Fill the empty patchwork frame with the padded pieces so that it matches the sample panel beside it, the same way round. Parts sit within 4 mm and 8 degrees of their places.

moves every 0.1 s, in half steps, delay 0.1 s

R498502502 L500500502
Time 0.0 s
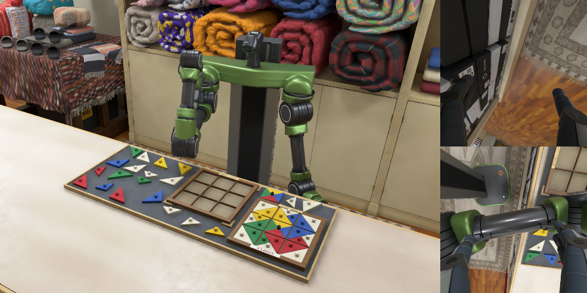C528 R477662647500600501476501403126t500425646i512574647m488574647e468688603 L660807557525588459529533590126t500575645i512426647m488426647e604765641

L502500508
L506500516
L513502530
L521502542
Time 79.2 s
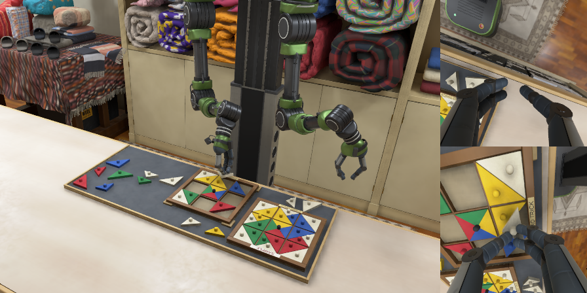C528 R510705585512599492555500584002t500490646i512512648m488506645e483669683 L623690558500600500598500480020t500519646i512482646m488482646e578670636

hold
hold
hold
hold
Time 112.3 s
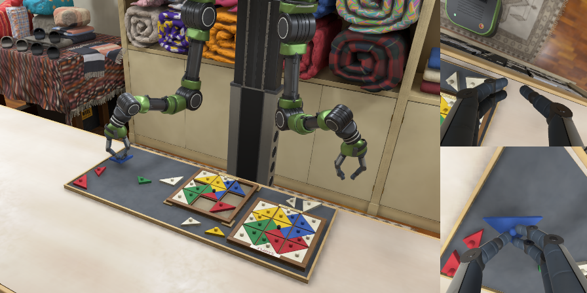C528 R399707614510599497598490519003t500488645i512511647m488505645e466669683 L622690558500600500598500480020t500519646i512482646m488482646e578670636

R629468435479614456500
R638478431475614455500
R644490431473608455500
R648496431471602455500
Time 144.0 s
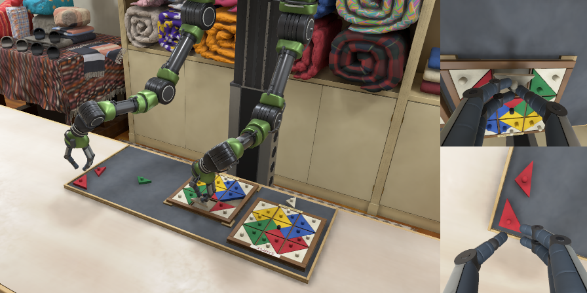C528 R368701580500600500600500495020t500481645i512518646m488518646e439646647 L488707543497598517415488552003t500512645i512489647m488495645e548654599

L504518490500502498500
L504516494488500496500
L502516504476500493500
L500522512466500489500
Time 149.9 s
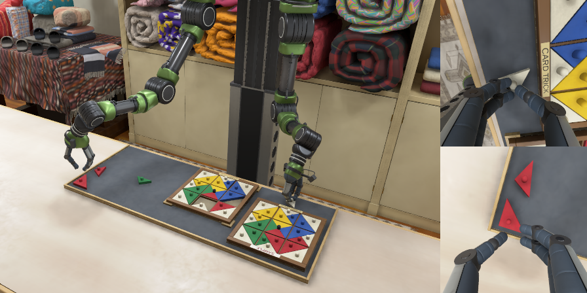C528 R368701579500600500600500495020t500481645i512518646m488518646e439646647 L571715555500600499433500426002t500511645i512488647m488495645e574670654

L474448501498504500500
L446438499498506500500
L410444500496508502500
L382456499494510504500
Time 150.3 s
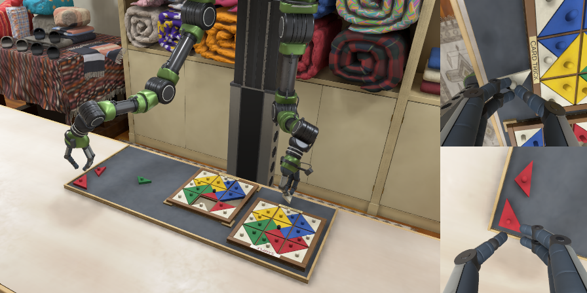C528 R368701579500600500600500495020t500481645i512518646m488518646e439646647 L566707555500600499432499427001t500510645i512488648m488495645e575670653

L360472499494512506500
L350486497492512506500i500509497
L350498497492510508500
L358510497490510508500
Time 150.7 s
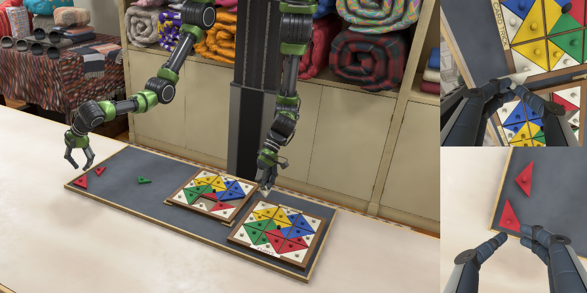C528 R368701580500600500600500495020t500481645i512518646m488518646e439646647 L542702554498600495427495432001t500510645i512488648m488495645e577670651

L380524499492508510500
L408534498492508510500
L440534499
L470522501
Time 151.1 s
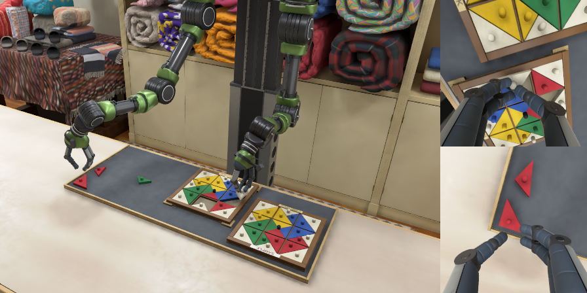C528 R368701579500600500600500495020t500481645i512518646m488518646e439646647 L522705553493599491424489436001t500510645i512488648m488495645e576670647

hold
hold
hold
L504514500502500500500
L506524500504502498500
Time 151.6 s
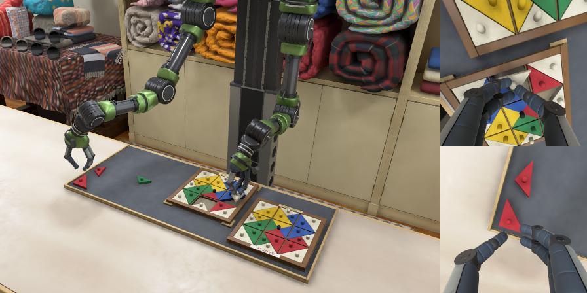C528 R368701580500600500600500495020t500481645i512518646m488518646e439646647 L519707553492599490424487436001t500510645i512488648m488495645e576670646

L512526504
L516520510504500498500
L514516510508500492500
L506516504514500486500
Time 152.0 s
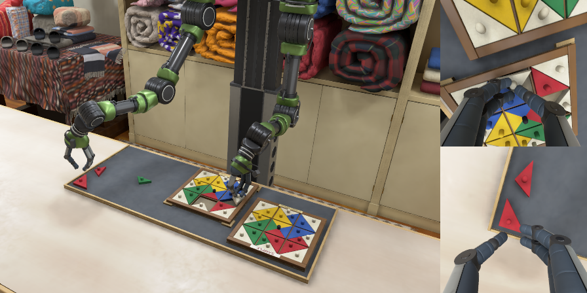C528 R368701579500600500600500495020t500481645i512518646m488518646e439646647 L521710554493599492423489437001t500510645i512488648m488495645e576670646

L496518496518500480500
L492518492519500478500
L494514494514500482500
hold
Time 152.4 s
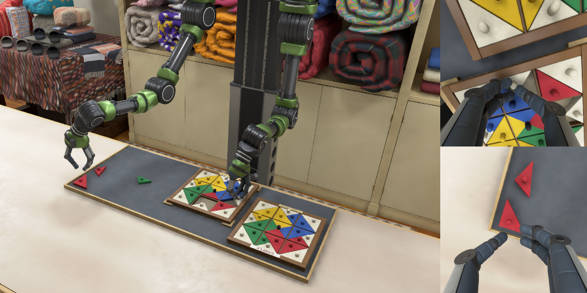C528 R368701580500600500600500495020t500481645i512518646m488518646e439646647 L521713554503600501423503436001t500511645i512489648m488495645e573670640

hold
hold
L502504502
hold
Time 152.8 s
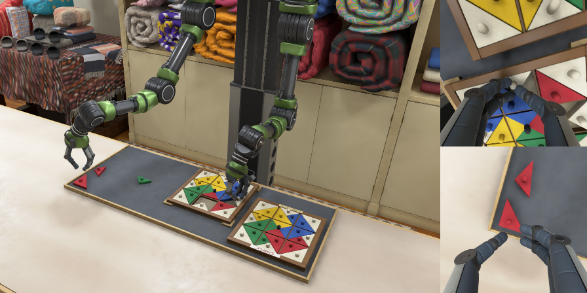C528 R368701580500600500600500495020t500481645i512518646m488518646e439646647 L520713553507600504423508436001t500510645i512489648m488495645e571670638

R498512500500498500500 Lt500498500i500504499
R492532500500496500500 L502506502t500501500i500501500
R488552500500492500500 Lt500502500i500499500m500498500
R486564498500492500500 Lt500503500i500497500m500497500
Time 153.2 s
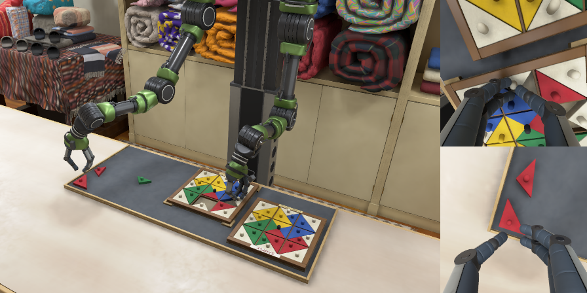C528 R367704579500600500600500496020t500481645i512518646m488518646e439646647 L520713553507600504423508436002t500511646i512488648m488495645e571670637

R488554498500492500500 L504496502t500504500i500496500m500495500
L508480504500500502500t500508500i500492499m500490500
R498514500 L526464507498498504500t500509500i500495499m500490501
R502502502 L556454515t500504500i500497499
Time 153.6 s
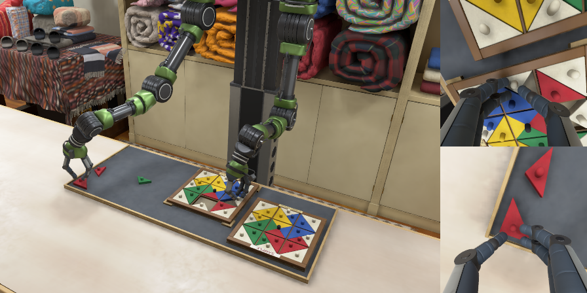C528 R365712579501600501600499500020t500481645i512518646m488518646e436644646 L521712554507600504423508437014t500517645i512483647m488488645e571670638

L593456524496498504500i500500499m500496501
L623462531496498504500
L643470537496498504500
L653478541498498504500
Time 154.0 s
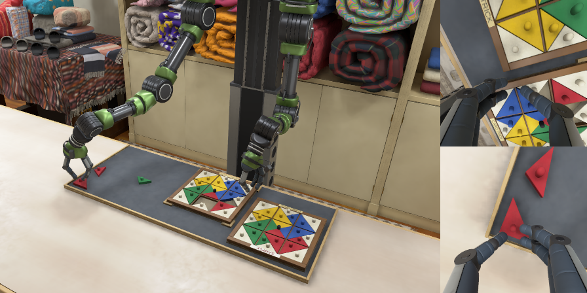C528 R365712579500600500600500500020t500481645i512518646m488518646e437644646 L536704557504600502424504435020t500519645i512482646m488483646e575670645

L657484540498498504500m500499500
L655490539498498504500
L641494535
L621498531498500502500
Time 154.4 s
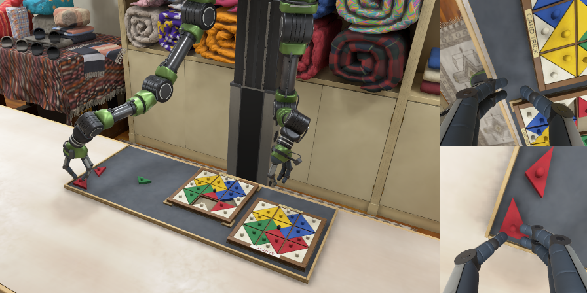C528 R365712579500600500600500500020t500481645i512518646m488518646e437644646 L563701564501600501425501434020t500519645i512482646m488482646e576669658

L589500524498500500500
L552502513
L522502506
hold
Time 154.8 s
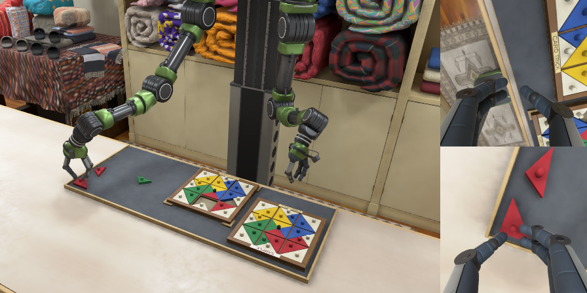C528 R365712579500600500600500500020t500481645i512518646m488518646e436644646 L576701567500600499425499434020t500519645i512482646m488482646e572669661

hold
hold
R500516500t500504500i500496500m500497500
R500530500t500505500m500496500
R500528500t500505500i500495500
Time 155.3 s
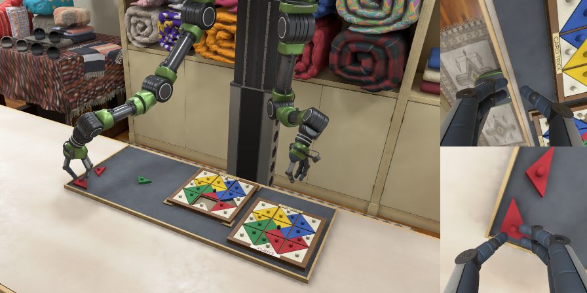C528 R365713579500600500600500500017t500483645i512517646m488516646e436644645 L577701567500600500425500434020t500519645i512482646m488482646e572669660

R500516500t500505500i500495500m500496500
Rt500505500i500495500m500496500
Rt500505500i500495500m500496500
Rt500500499i500500499m500496500
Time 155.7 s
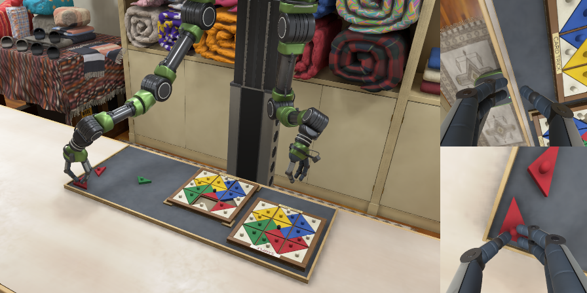C528 R365716579500600500600500500007t500488646i512513647m488512646e436642645 L577701567500600500425500434020t500519645i512482646m488482646e572669660

Rt500499499i500501499m500496500
Rm500496500
R502498502500502500500m500496500
R504478500500510500500t500501500i500499500m500500499
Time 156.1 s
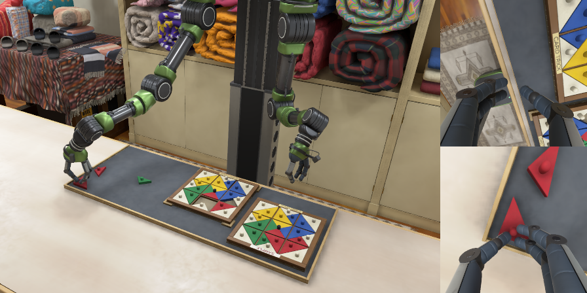C528 R365716579500600500600500500006t500487645i512514646m488507646e436642645 L577701567500600500425500434020t500519645i512482646m488482646e572669660

R510454496500520498500t500504499i500496499m500499499
R534440485500538496500m500499499
R561444475500556494500
R595458460498578494500t500503499
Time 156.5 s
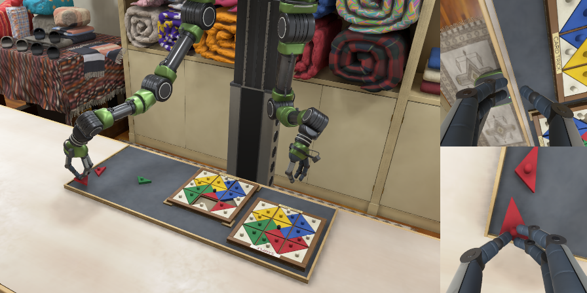C528 R368709578502600500599498486004t500489645i512513646m488506645e436642644 L577701567500600500425500434020t500519645i512482646m488482646e572669660

R619472447496594494500i500496499m500499500
R637484437494606494500
R647494433494614494500
R651500433492618494500m500499500
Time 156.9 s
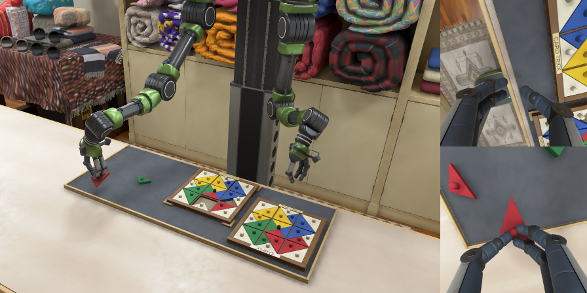C528 R388704568504600495577494436003t500489645i512513647m488505645e441638636 L577701567500600500425500434020t500519645i512482646m488482646e572669660

R653504433490620494500
R655506434488618496500
R657504436488616496500
R659504442490612498500
